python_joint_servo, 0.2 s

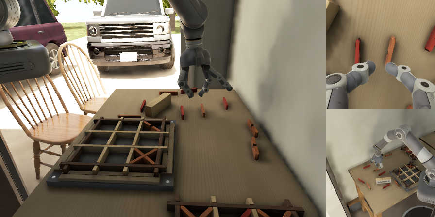R joints 19 47 -1 95 -11 40 2, 629 -212 96, 7 -4 -100, 85 -52 8, 18, tips 0 -22 176, 30 125 157, 0 19 178, -30 124 157. Torso joints 880. Base. Camera 92 -755 396, 51 74 -44, 82 -58 -3
arm.servo_j([0.340, 0.812, -0.014, 1.652, -0.188, 0.694, 0.029])
arm.gripper.move(0.018)
arm.move_thumb(0.000, -0.022, 0.176)
arm.move_index(0.030, 0.125, 0.157)
arm.move_middle(0.000, 0.019, 0.178)
arm.move_ring(-0.030, 0.124, 0.157)
torso.move(0.880)
base.move(0.000, 0.000, 0.000)

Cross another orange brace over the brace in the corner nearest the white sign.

arm.servo_j([0.277, 0.902, -0.056, 1.513, -0.172, 0.748, 0.134])
